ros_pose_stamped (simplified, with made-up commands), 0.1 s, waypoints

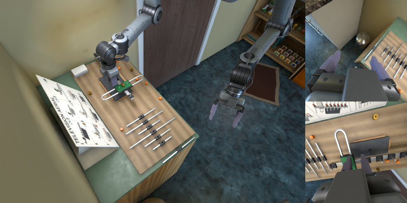R 416 -276 155, 1 0 -100, -39 -92 0, 29. L 372 297 207, 63 11 -76, 17 -98 0, 94. Base. Camera 881 197 967, -48 -24 -84, -50 87 4
right_pose: {position: {x: 0.4161, y: -0.2757, z: 0.1545}, orientation: {x: 0.979, y: -0.201, z: 0.004, w: 0.001}}
right_gripper: {position: 0.0288}
left_pose: {position: {x: 0.3717, y: 0.2974, z: 0.2071}, orientation: {x: -0.936, y: -0.081, z: -0.342, w: 0.031}}
left_gripper: {position: 0.0940}
base: {forward: 0.0000, left: 0.0000, turn_left: 0.000}

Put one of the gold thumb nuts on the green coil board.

right_pose: {position: {x: 0.4353, y: -0.3149, z: 0.1337}, orientation: {x: 0.980, y: -0.197, z: -0.001, w: -0.001}}
right_gripper: {position: 0.0309}
left_pose: {position: {x: 0.3720, y: 0.2971, z: 0.2077}, orientation: {x: -0.937, y: -0.080, z: -0.338, w: 0.029}}
base: {forward: 0.0005, left: -0.0002, turn_left: 0.001}
